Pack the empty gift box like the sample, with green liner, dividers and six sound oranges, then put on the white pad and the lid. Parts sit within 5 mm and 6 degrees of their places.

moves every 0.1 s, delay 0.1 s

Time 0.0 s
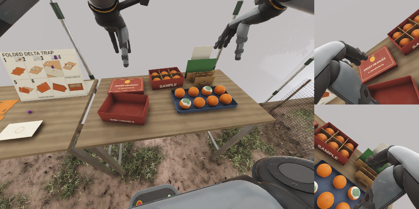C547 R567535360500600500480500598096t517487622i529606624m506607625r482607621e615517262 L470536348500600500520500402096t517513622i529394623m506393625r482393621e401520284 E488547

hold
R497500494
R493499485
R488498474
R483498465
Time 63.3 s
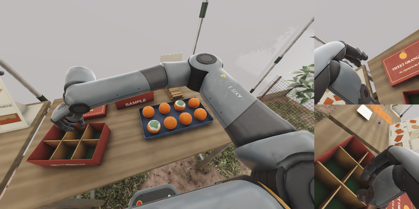C547 R417588306497600501402497482018t516530624i525564624m506564624r486564621e531537321 L377539311500600500536500407096t517513622i529394623m506393625r482393621e383514202 E488547

B476500500
B462500500
B454500500
B455500500
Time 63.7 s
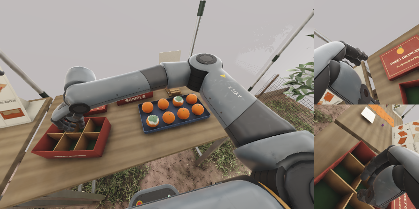C547 R417588306497600501402497482018t516530624i525564624m506564624r486564621e531537323 L377539311500600500536500407096t517513622i529394623m506393625r482393621e383514204 E488547

B464500500
B480500500
hold
hold
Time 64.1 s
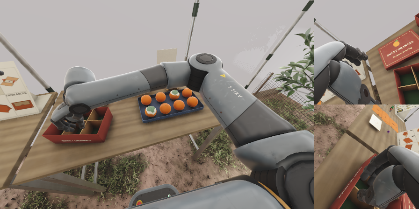C546 R417588306497600502402497482018t516530624i525564624m506564624r486564621e531537323 L377539311500600501536501407096t517513622i529394623m506393625r482393621e383514204 E488547

hold
hold
hold
hold
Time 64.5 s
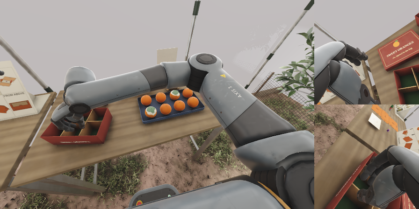C547 R417588306497600501402497482018t516530624i525564624m506564624r486564621e532537321 L377539311500600500536500407096t517513622i529394623m506393625r482393621e383514202 E488547

hold
hold
Rt500498500i500503501m500499500
Rt500489502i501513503m500492494r500495497
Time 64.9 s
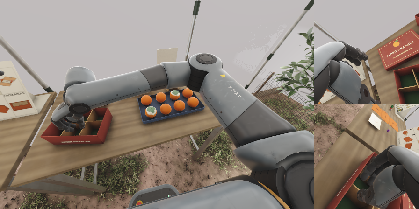C547 R417588306497600501402497482018t516529624i525564624m506564624r486564621e531537321 L377539311500600500536500407096t517513622i529394623m506393625r482393621e383514202 E488547

Rt500474502i503528502m500482476r501481483
Rt500466500i503534499m500482461r501476465
Rt501468496i503528496m500490460r501481456
Rm500498479r500494467
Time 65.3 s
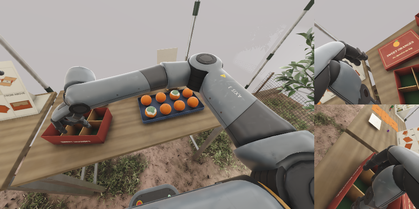C547 R417588306497600501402497482053t516501625i528596626m506544593r487542595e531537321 L377539311500600500536500407096t517513622i529394623m506393625r482393621e383514202 E488547

Rm500498492r500501481
Rt500497499m500500496r500501492
Rr500501496
Rt500502501i500501500
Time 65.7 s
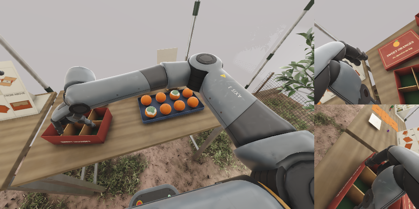C547 R417588306497600501402497482069t517487622i529602625m506543577r487540568e531537322 L377539311500600500536500407096t517513622i529394623m506393625r482393621e383514202 E488547

R506500505500502500500t500511502i500495500
R515501512500504500500i499490500
R527501520500506500500i500495500
R536502527499509500500t500504500i500496500
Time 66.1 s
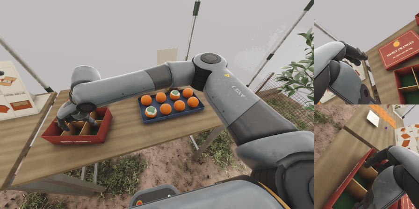C547 R422588309497600502401497486056t517497624i528595625m506544575r487540567e535537322 L377539311500600500536500407096t517513622i529394623m506393625r482393621e384514202 E488547

R541503532499511500500t500501500i500498500m500500499
R542503533500511499500t500504501i500494501m500500497r500500497e542498501
R542503532500511499500t499500500i500499500m500500499r500500499e540496498
R541503531499511499500t500505500i500496500m500500499r500500499e541496495
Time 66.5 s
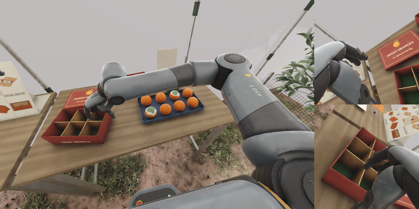C547 R439590323497600502400497502051t517500624i528591625m506544573r487540566e552538324 L377540311500600500536500407096t517513622i529394623m506393625r482393621e383515202 E488547

R542503532499511499500t499499499i500501499m500500502r500500502
R542502533500511499500t500501500i500498500m500500501r500500501
R542502533500511500500t499498500i500502500m500500501
R542502532499510500500t500499500
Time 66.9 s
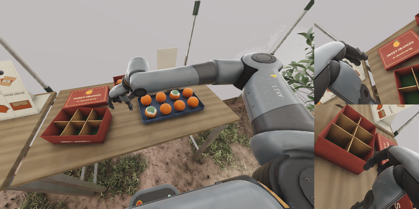C547 R457590337498600501402498519049t517501624i527590625m506544575r487540567e569537321 L377539311500600500536500407096t517513622i529394623m506393625r482393621e383514202 E488547

R542503532499510499500i500502500
R542503532500511499500e526494487
R542503533500511499500
R542503533500511499500
